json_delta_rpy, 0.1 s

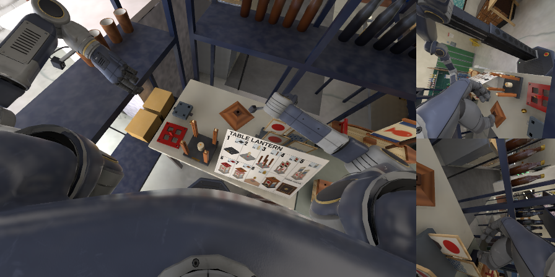R 506 -302 248, -5 -57 -82, 99 -13 4, 24, tips 15 27 124, 24 66 125, 6 67 125, -10 40 66, -21 39 60. L 436 329 403, 32 -35 -88, 74 68 0, 36, tips 15 -21 124, 24 -72 125, 7 -72 126, -10 -40 66, -21 -39 60. Base. Head 8 67. Camera 91 9 806, 38 5 -92, 14 -99 0

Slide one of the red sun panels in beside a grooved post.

{"right": {"position": {"x": -0.8, "y": -5.6, "z": -17.0}, "rotation": {"roll": -0.2, "pitch": -0.4, "yaw": -2.1}}, "left": {"position": {"x": 14.1, "y": 15.9, "z": 1.1}, "rotation": {"roll": -0.3, "pitch": -0.1, "yaw": 5.2}}}
